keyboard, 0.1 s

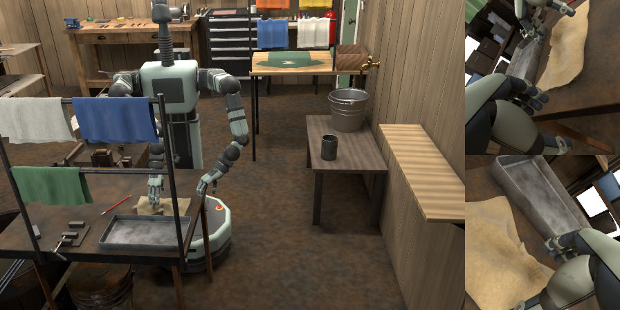R -351 947 1419, 0 100 3, -11 3 -99, 81, tips 12 -9 103, 18 88 105, 3 88 106, -10 89 103. L -151 949 1429, -14 99 -9, 84 16 51, 50, tips 13 -8 105, 18 -71 106, 3 -70 105, -11 -72 102. Base. Camera 1724, -2 47 88, 100 4 0

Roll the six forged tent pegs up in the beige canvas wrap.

R> s3 i1 thumb 0 -2 0
